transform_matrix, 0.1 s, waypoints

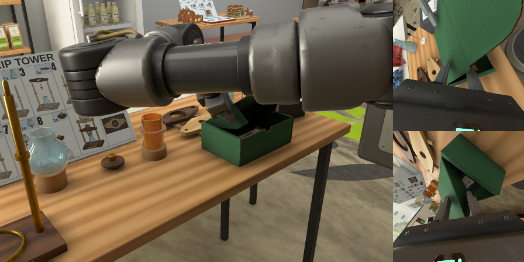R 526 -124 128, 14 68 -72, -68 -46 -57, 38. L 528 33 128, 14 -68 -72, -68 47 -57, 38. Base. Camera -74 674 476, 68 -60 -42, -66 -75 -1
right matrix: 0.716 -0.684 0.142 0.526 -0.571 -0.456 0.682 -0.124 -0.402 -0.570 -0.717 0.128; gripper: 0.038
left matrix: -0.723 -0.676 0.142 0.528 -0.568 0.465 -0.679 0.033 0.393 -0.571 -0.720 0.128; gripper: 0.038
base: 0.000 0.000 0.000

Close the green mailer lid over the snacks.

right matrix: 0.746 -0.625 0.232 0.522 -0.581 -0.440 0.685 -0.124 -0.326 -0.645 -0.691 0.114; gripper: 0.050
left matrix: -0.756 -0.617 0.221 0.524 -0.566 0.446 -0.694 0.034 0.329 -0.649 -0.686 0.114; gripper: 0.050
base: 0.000 0.000 -0.001
